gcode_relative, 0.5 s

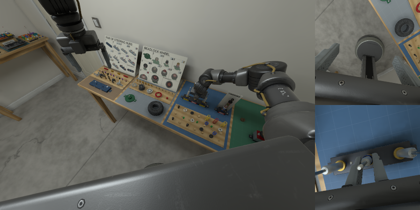R 603 -437 63, 34 -27 -90, -64 -77 0, 21. L 550 168 459, 0 0 -100, 0 -100 0, 110. Base. Camera 122 -15 723, 57 -11 -82, -20 -98 0

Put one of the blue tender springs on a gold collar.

T1 G91 G1 X-0.5 Y0.2 Z-1.7 A0.0 B0.0 C0.0 S31.8
